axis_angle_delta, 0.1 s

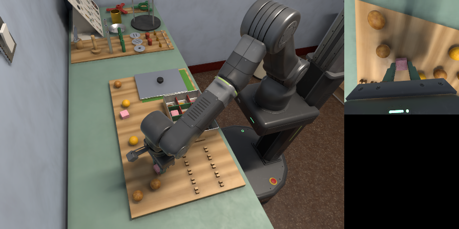R 642 196 48, -1 0 -100, 32 -95 0, 32. Base. Camera 721 536 749, -21 -61 -77, -96 28 3

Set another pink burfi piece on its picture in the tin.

position: 0.0 0.0 0.8; gripper: 3.1
base: 0.0 0.0 0.0
